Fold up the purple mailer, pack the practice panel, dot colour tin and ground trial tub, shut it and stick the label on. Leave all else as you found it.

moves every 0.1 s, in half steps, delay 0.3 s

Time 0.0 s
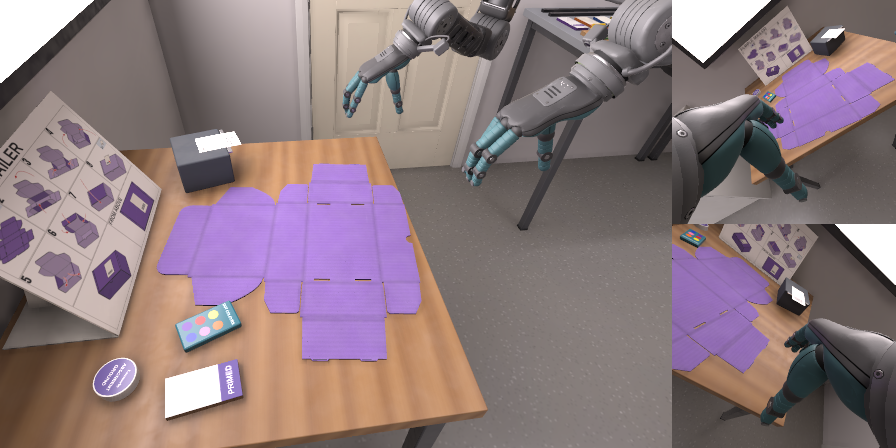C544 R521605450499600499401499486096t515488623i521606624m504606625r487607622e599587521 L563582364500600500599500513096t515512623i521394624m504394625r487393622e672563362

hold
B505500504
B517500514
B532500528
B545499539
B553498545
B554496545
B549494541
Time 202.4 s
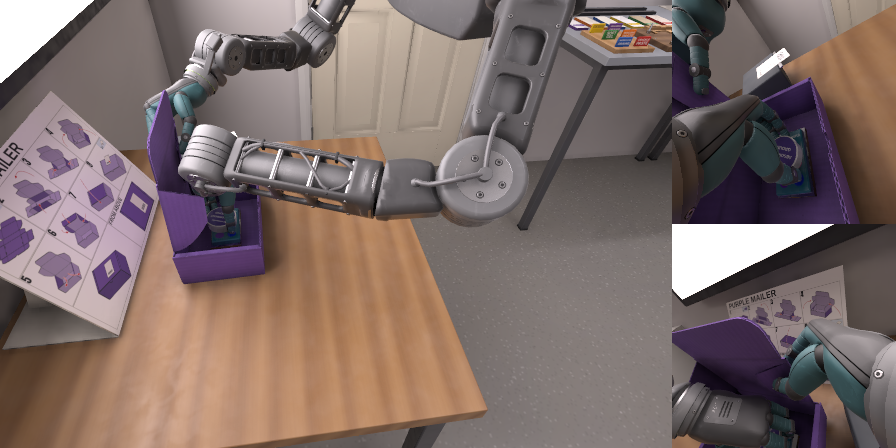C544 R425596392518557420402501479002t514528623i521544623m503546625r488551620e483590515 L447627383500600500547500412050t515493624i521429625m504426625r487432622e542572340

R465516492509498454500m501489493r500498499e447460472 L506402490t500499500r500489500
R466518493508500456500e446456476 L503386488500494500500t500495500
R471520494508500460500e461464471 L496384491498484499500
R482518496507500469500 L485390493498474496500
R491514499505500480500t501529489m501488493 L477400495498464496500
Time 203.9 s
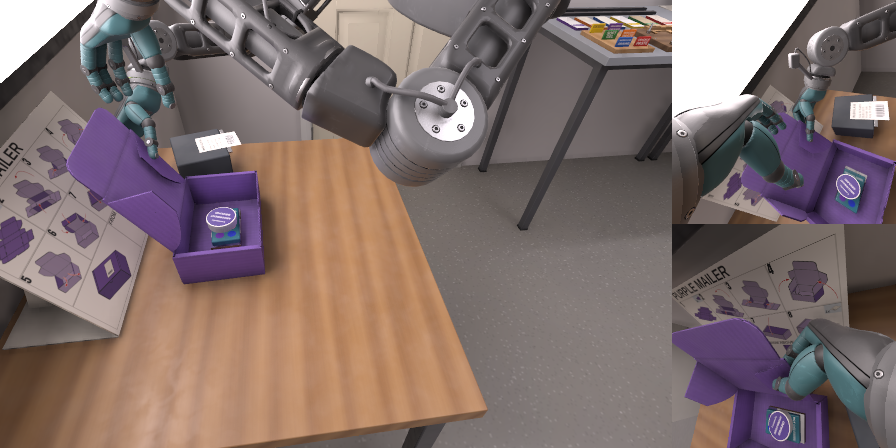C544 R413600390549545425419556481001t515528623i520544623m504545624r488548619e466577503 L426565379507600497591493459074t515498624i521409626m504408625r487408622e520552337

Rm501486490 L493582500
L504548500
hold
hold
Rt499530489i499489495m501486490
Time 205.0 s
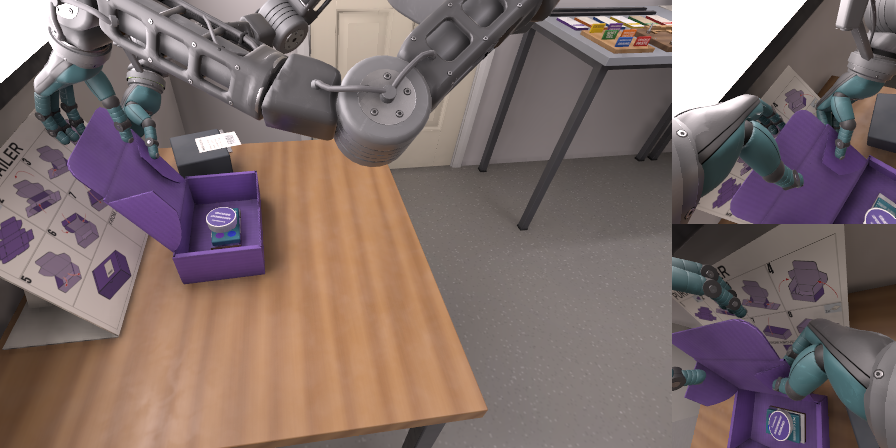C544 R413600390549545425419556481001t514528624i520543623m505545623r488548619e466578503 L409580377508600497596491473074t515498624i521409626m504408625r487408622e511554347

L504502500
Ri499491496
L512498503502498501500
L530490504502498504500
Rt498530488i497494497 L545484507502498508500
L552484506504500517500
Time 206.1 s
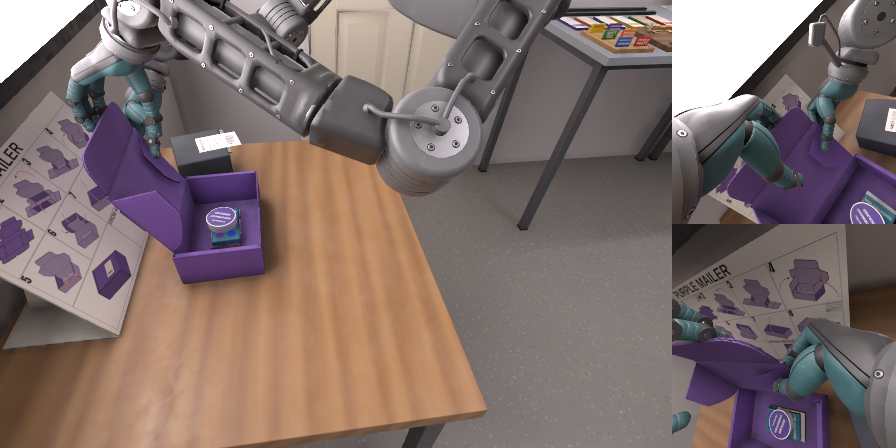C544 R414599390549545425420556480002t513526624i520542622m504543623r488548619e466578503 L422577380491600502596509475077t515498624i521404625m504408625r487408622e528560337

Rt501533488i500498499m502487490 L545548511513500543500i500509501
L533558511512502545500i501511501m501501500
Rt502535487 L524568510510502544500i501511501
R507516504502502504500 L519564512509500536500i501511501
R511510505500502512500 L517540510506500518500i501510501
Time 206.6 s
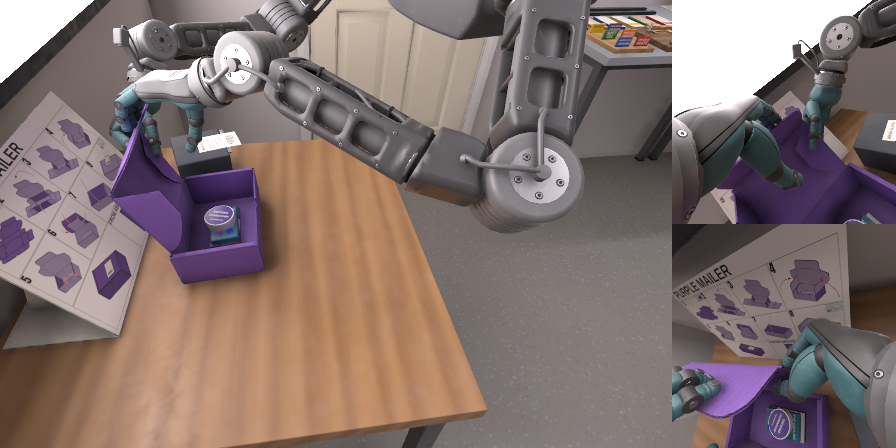C544 R414599390549545425420556480002t512525624i520540622m504543622r488548619e466578503 L432583382457589512587545478077t515498624i520404625m503408625r487408622e552568333

R517506506499500521500 L521518508i501509501m500502500
R526502507497500531500t501532488i500494497 L532508508500500500500
R534500509494502541500 L545510514m500501500
R540502511493502545500 L553514516m499500500
R541504509494500548500i497496498 L553516514500500500500i500504500
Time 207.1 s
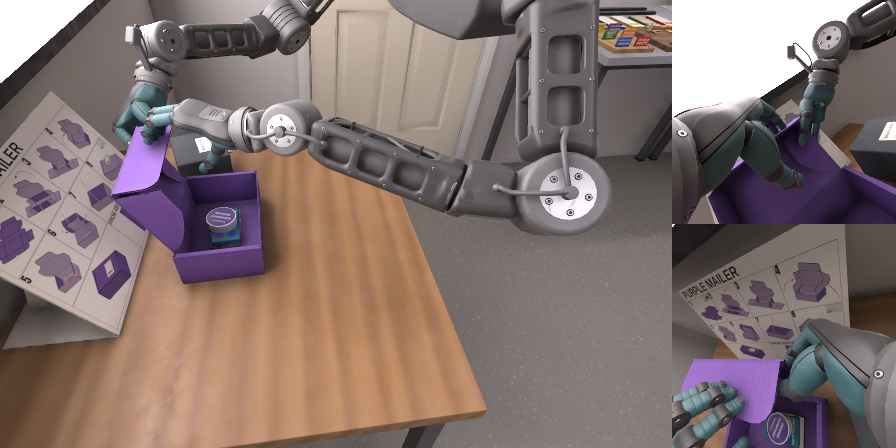C544 R416598390542550424412543480001t513527623i521543623m504544622r488548619e469580508 L437591385438577516574564481073t515498624i521411626m504409625r487408622e569577340

R541508509494500548500 L550520514
R541510509492500547500 L550526514i500501500m501501500
R541514509492500547500t501530488i499492496 L550530514i500499500
R541518509492500547500t500529489i499490495 L547534515i500496500m501503500
R541522509495500546500 L544538516i500495500m501504501
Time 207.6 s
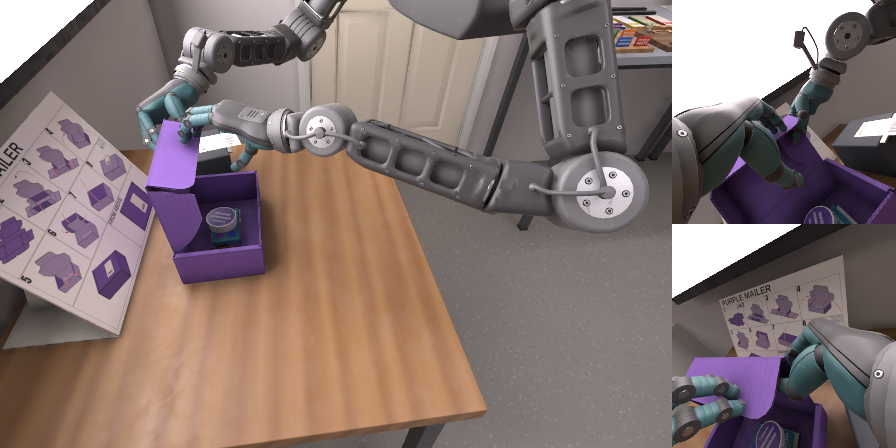C544 R424596392520557420402505479001t513528623i520544624m504544623r488548619e477587516 L449593389437576517574565481072t515498624i521415626m503407625r487408622e580577342

R538524507494502548500i496493497 L544542513500500500500i500496500m500504501
R535528508492502547500 L539546512m500502500
R532530508493502545500t500529489i498491496 L535548512m500500499r501502500
R526532507495502542500i500488494m502484489 L527548510m500499500
R520528505496500533500 L519540507
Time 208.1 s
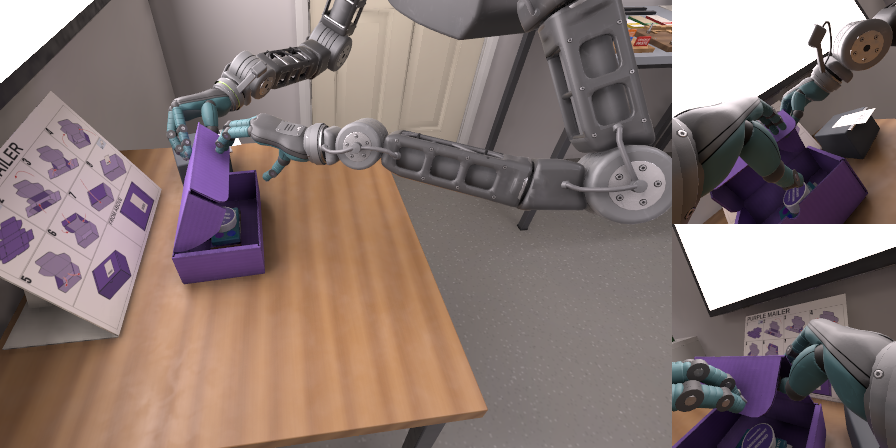C544 R434598394493552415412457481001t513529623i519545624m504545623r488548619e500597520 L463602393436575517573566481073t515498624i521410626m504410626r487407622e596577350

R512518503497500517500 L508524502m500499500
Ri500490496
L496504500r499498500
hold
R502508501501500503500 L496510502
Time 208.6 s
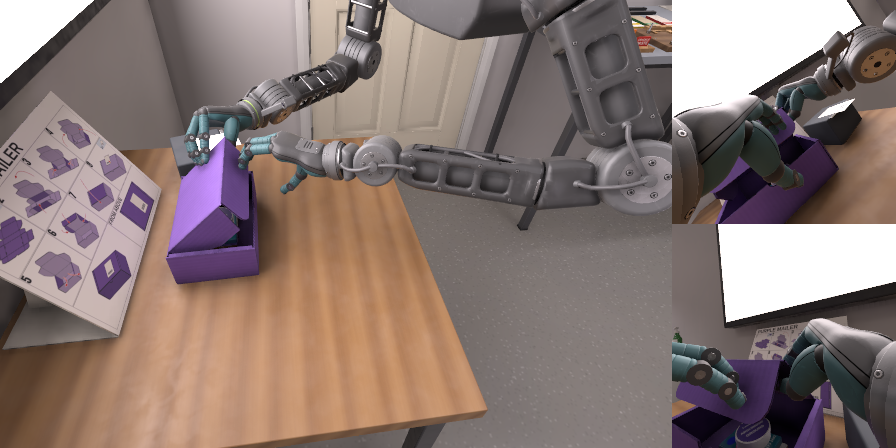C544 R439602395481546413424437483002t513528623i520544623m504545623r488548620e515600516 L468609394437575517573566481074t515498624i521409626m504409625r488410621e601578354

R508514502501498514500 L494524506500498500500r499497500
R514520504500496523500 L496534510500496500500
R518524504500496526500 L503540511r499496500
R517524503500498523500 L505538508r500495501
R513520501499498521500 L503532502r500494501
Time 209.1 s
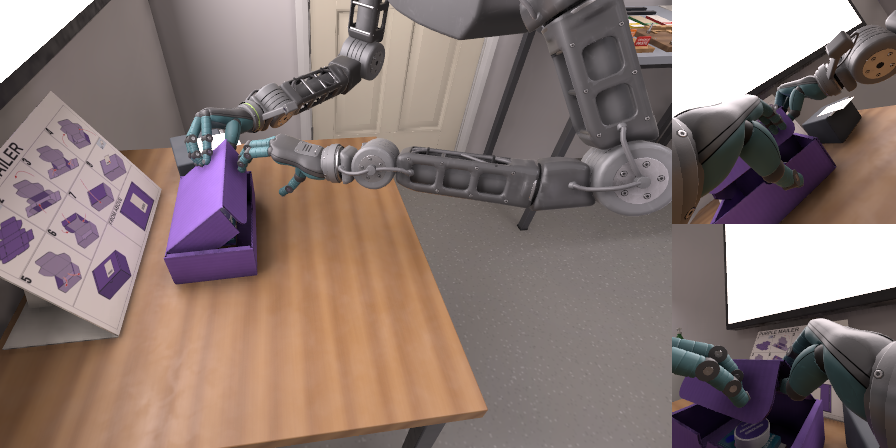C544 R439603395478543413431429482001t512528623i520544623m504545623r488548620e519600514 L467613395436575516573566482074t515498624i521409626m504409625r487411621e601580358

R511518502501498517500 L502528501
R509518501501498517500t503530489i499492497r501498500 L500528500r500494500
R509516501501498514500 L506516501r500494499
L520488503r500494499
L524462499499498494500
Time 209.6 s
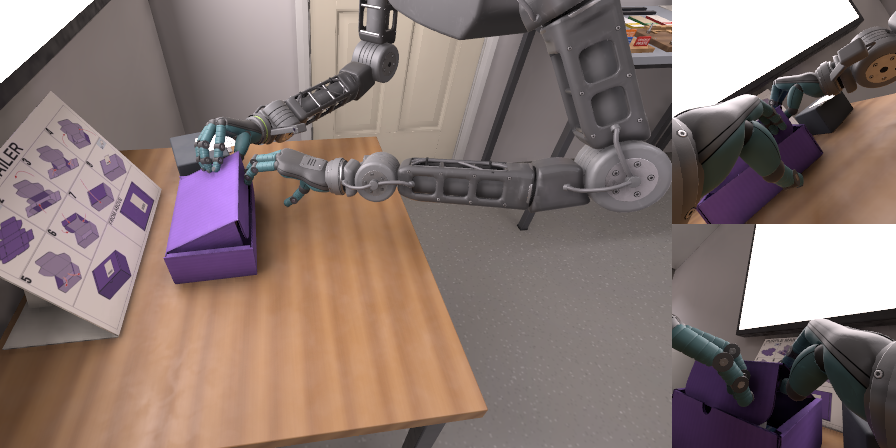C544 R442607396471538412447417482002t512528623i520543623m504545623r488548620e527600509 L469621396436575516573566482074t515498624i521409626m504409625r487409622e602582361

L518450485498492487500r500501500
L506448475496486483500r500504500
Rt503529489r500498499 L494450471497484482500
L481462470499486483500
L462484470
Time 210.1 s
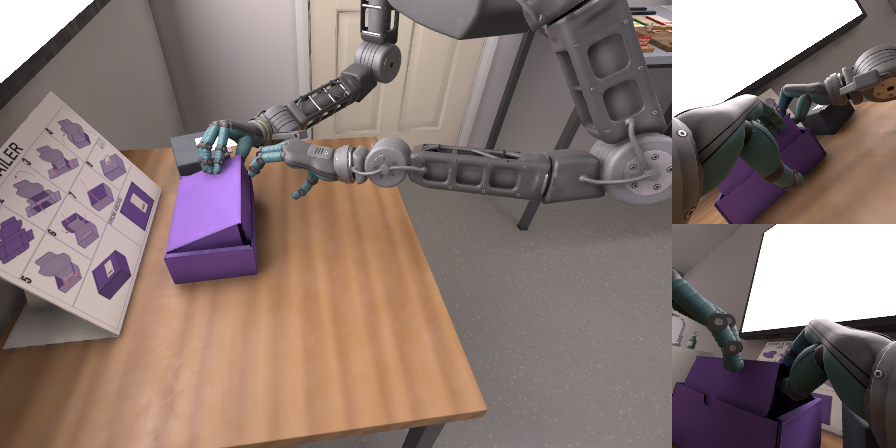C544 R443608396470537412450415482002t512528624i521544623m504546623r488548620e527600509 L473613395440579513578561485074t515498624i521409626m504409625r487405621e606578360

L454506476499498497500
L461526483
L474532489
L489520495
Rt504529489r500497498
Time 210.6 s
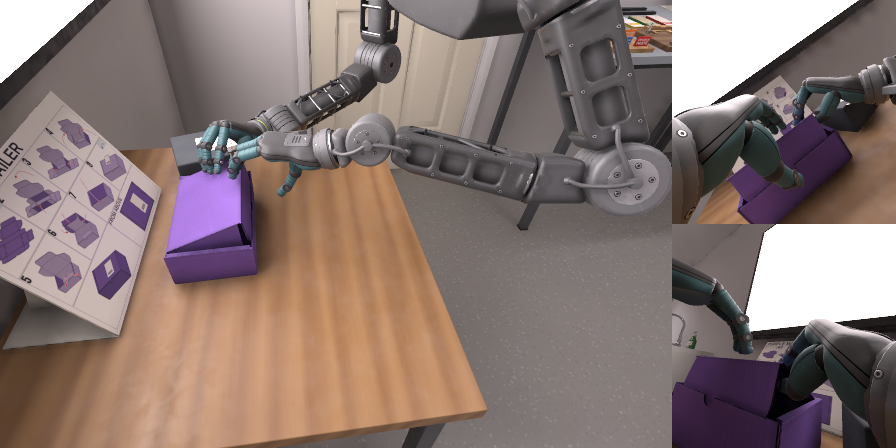C544 R443608396470537412450415482002t512528624i521544623m504546623r488547620e527600509 L465608387447585507584553490074t515498624i521409626m504409625r487408621e599581357

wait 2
R503502499t502518496i499495498m501490494r501498499
R502500501t500503499i500499499m500498499r501500500
R503498507t500498500i500502500m500502500r500502500e492502516 Li499501499
R506494513t500497499i501505501m500504500r500504500e494502525
R508488526t500495500i501512501m499515503r499512501
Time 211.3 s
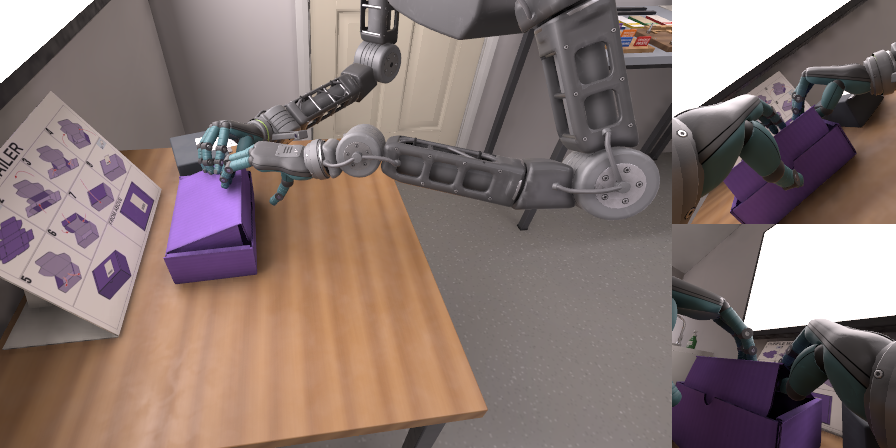C544 R443608396470537412450415481002t512528624i521544623m504546623r488547620e527600509 L462611386447584507584553490074t515498624i521408626m504409625r487408621e595583357

R511484535t502494500i501522502m500517502r499516502 L500500500i500501500
R513480541t503497500i500520500m500515501
R515476544t504500500i500513501r500508501 L500502500499500497500
R515474552t503503500 L502508501497500489500i500502501
R517474560t502504500r500502500 L502514504496498479500
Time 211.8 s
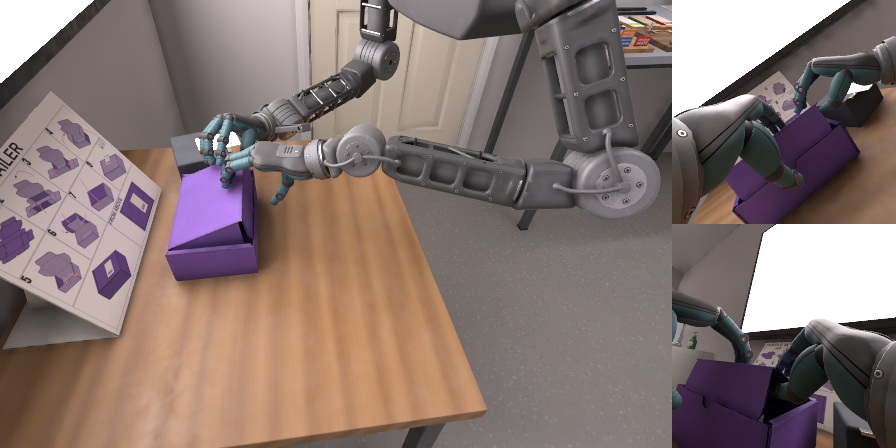C544 R444606401470538412450416481021t512519624i521553625m504558625r487558621e527600516 L462611386447585507584553490075t515498624i520408625m504409625r487408621e595583357

R514472572502504504500t500506500r500501500 L504518505498498473500
R512474583506508509500t499507501 L504518505498500473500i501502501
R530496582512516512500 L505518503496502472500
R549520577518522516500 L504518500497500475500
R561534573522526518500t500502500 L506516499497500482500
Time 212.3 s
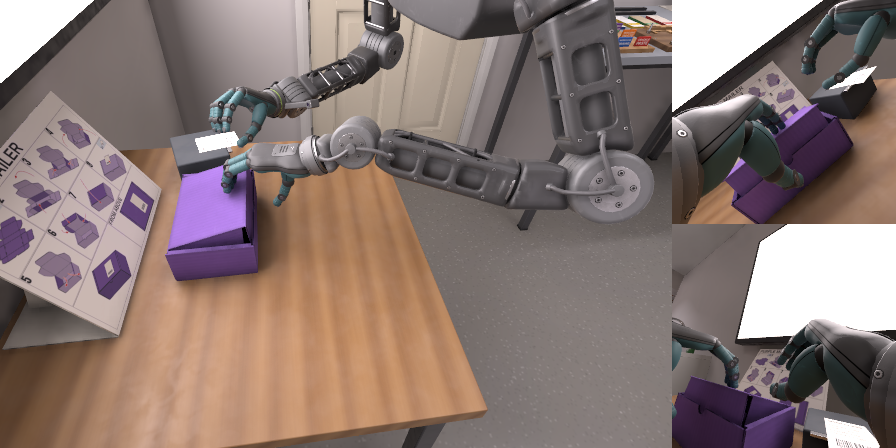C544 R448599416469538413450415481029t516522624i521566626m504566625r487566622e532598531 L463614386458591505590542490074t515498624i520409625m504408625r487408621e592583355

R558538571523526519500 L503516502499500490500
R543546564522524518500 L501514503
R522552551520522517500e570462459 L499512502499500497500
R479554515513514510500e501506472 L498510499i500499499m500501501
R444548484505506503500e450540479 Lm500502501
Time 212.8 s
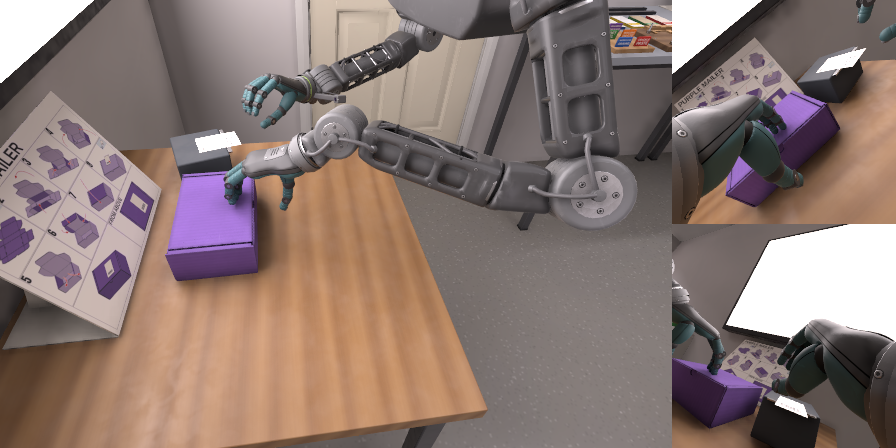C544 R460604438447545428459412475023t515527625i521566626m504566625r487566622e562586535 L465619386476597503596524489074t515498624i521409626m504408625r487408621e585583352

R450528481 Li499500499
L500510500500500496500
L504510500m499500502
hold
R496500500
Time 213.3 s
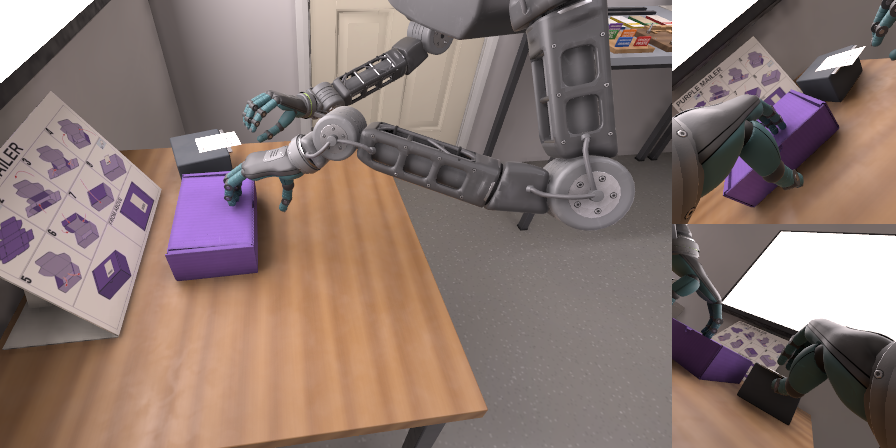C544 R454616442435547439463412471023t515528625i521566626m504566625r487566622e563587527 L464619386476597503596525489074t515498624i521409625m504410624r487408621e585583352

R482500496
R469502490
R459502487502498501500
R459500487
R463500487
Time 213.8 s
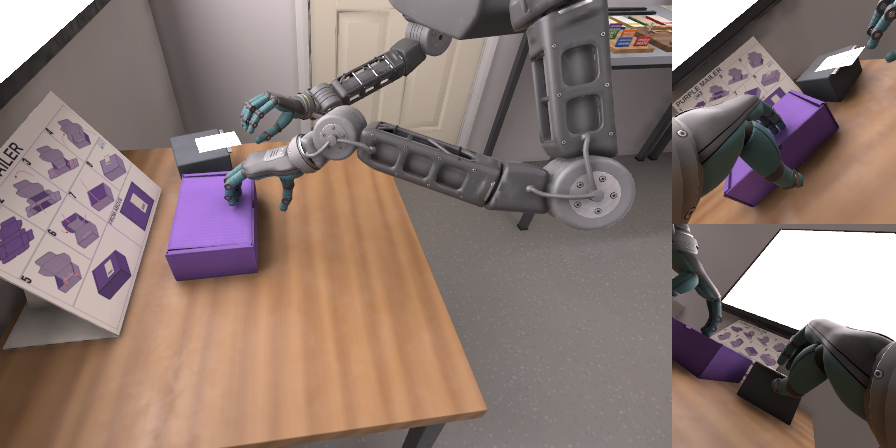C544 R453616442436547440463412471023t515528625i521566626m504566625r487566622e562588527 L465619387476597503596524489074t515498624i521409625m504409625r487408621e585583352

R471500487
R484502492
hold
R502500501 Lm500500501
hold
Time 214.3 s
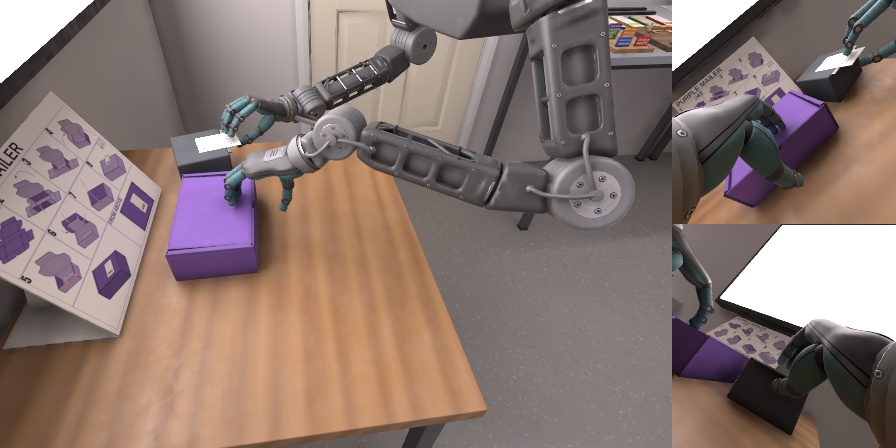C544 R442616437436547439464412470023t515528625i521566626m504566625r487566622e551594525 L464619387476597503596524489074t515498624i521409625m504409625r487408621e585583352

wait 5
Rt500506500i500494500m500496501r500495500
hold
Rt500506500i500494500m500496501r500495500
Rt500506500i500494500m500494500r500495500
Rt500506500i500494500m500494500r500495500
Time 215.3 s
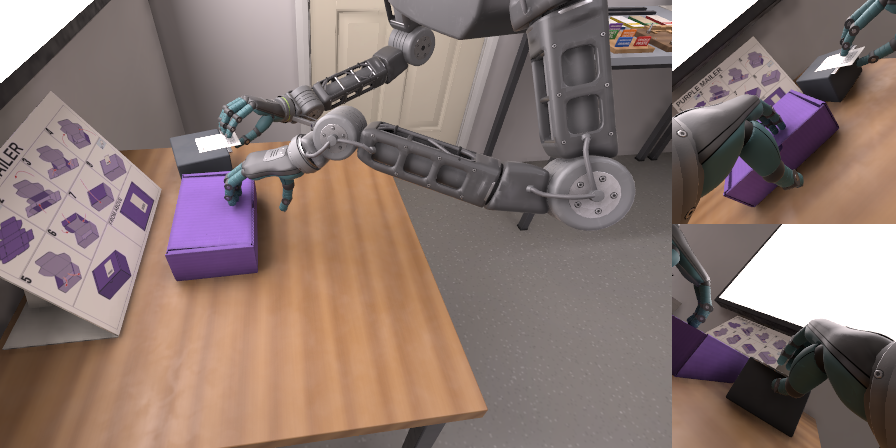C544 R442616437436547439463412470019t515530625i521563626m504564625r487564622e551594525 L465619387476597503596524489074t515498624i521409625m504409625r487408621e585583352

Rt500506499i500494499m500494499r500495500
Rt500506499i500493499m500494499r500495500
Rt500502499i500498499m500499499r500493500
Rt500506498i499496499m500498499r500494500
Rt501510496i499494497m500497498r500497499
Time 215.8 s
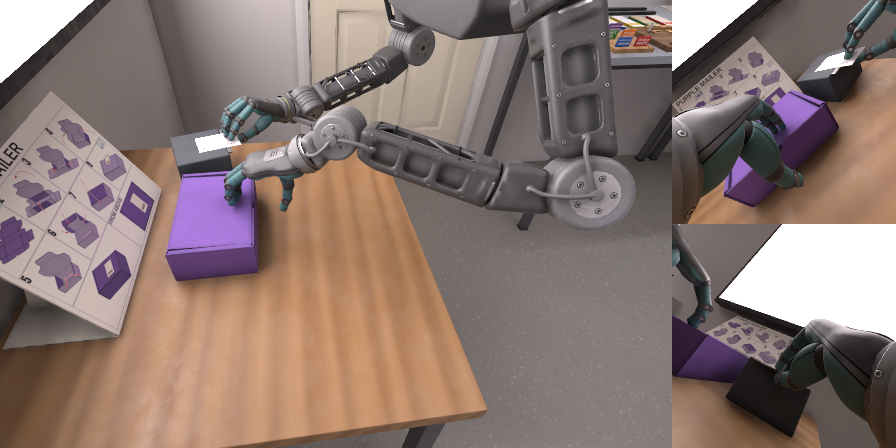C544 R442616437436547439463412470003t515538625i521555626m504557626r487556622e551594525 L465619387476597503596524489074t515498624i521409625m504408625r487408621e585583352

R499502502t501512496i499493497r501497499
Rt501510496r501496498
Rt501509497r501497499 Lm500501501
hold
hold
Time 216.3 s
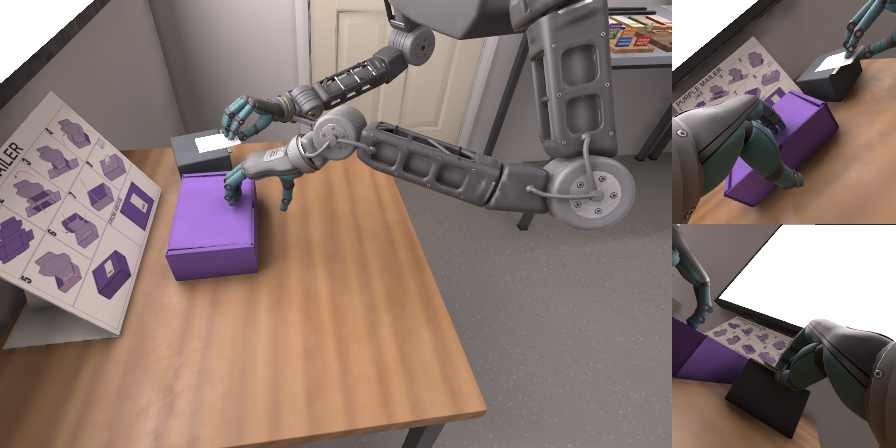C544 R442616437436547439464412470000t515541623i521554625m504555625r487553622e551594525 L465619386476597503596524489074t515498624i521409625m504409625r487408621e585583352

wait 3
L503506499
L503498499
R502498501t500508497 L502490501
R503488502 L500482500
R508482502 L500482500
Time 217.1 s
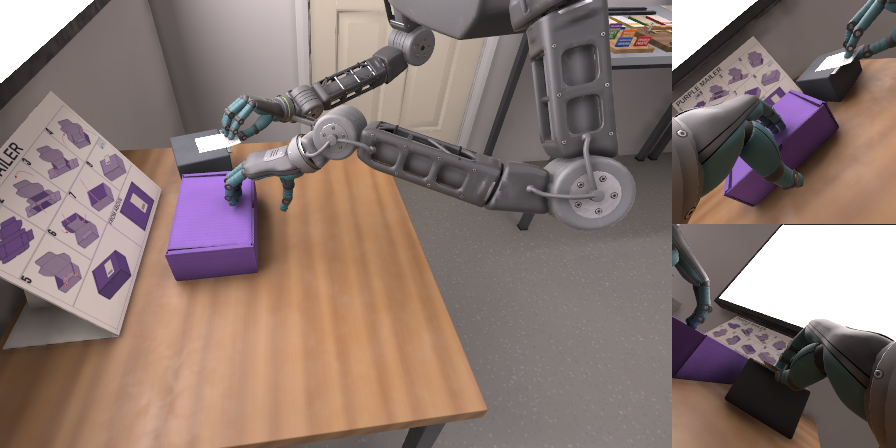C544 R442616437436547439464412470000t516542623i521555625m504555625r487553622e551594525 L465619386477597503597523489075t515498624i521409625m504408626r487408621e585583351

R510478504 Lm500499499
R511470502
R512454500 L498500499
R511458502
R506480501
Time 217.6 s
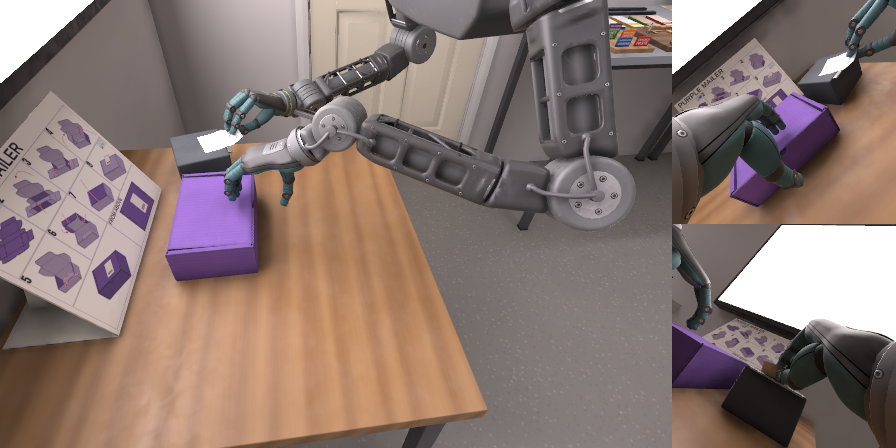C544 R444611438436547439463412470000t515543623i521554625m504555625r488550621e553593528 L465616387478597503597523489074t515498624i521409625m504409625r487408621e584583351

hold
L500500500
hold
hold
hold
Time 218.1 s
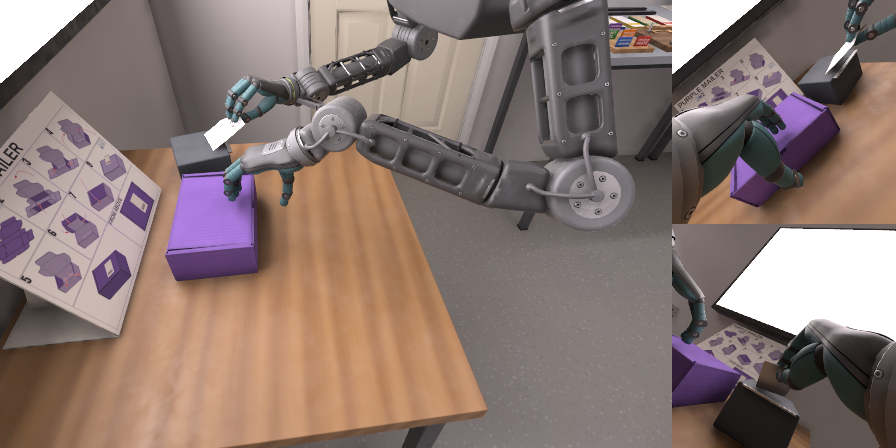C544 R445605438436547439463412470000t515543623i521554625m504555625r488550621e554592530 L465616386478597503597522489074t515498624i521409625m504408625r487408621e584583351

L497498501
hold
Rt500506498
hold
hold
hold
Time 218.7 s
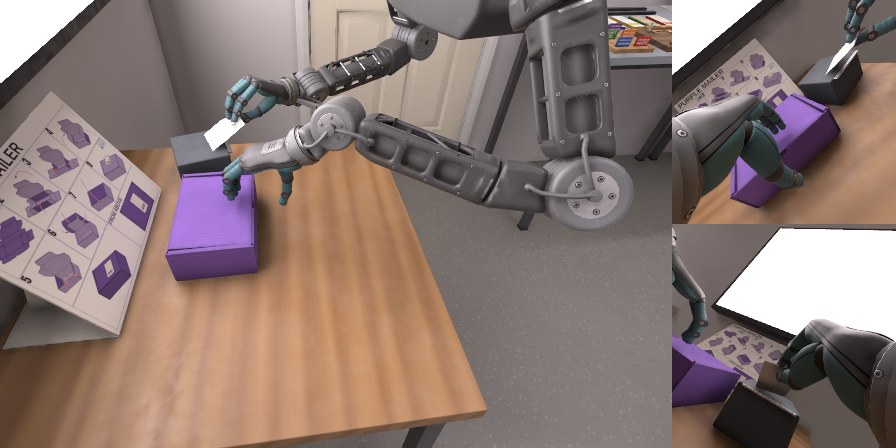C544 R445605438436547439463412470000t515543623i521554625m504555625r488550621e554592530 L465616387478597503597522489074t515498624i521409625m504408625r487408621e583583351

Re489502514
Re481502523
Re481502523
Re482502522
R501500498e483500520
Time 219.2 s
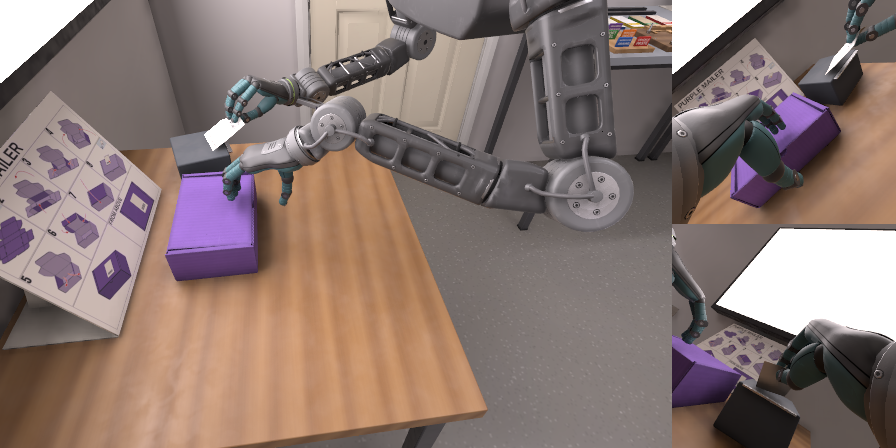C544 R445605438436547439463412470000t515542623i521553625m504555625r488550621e553592531 L465616386478597503597522489074t515498624i521409625m504408625r487408621e583583351

Re483500520
hold
R500500500e481500519
R501500498500498500500e475500525
R500500500e477500521
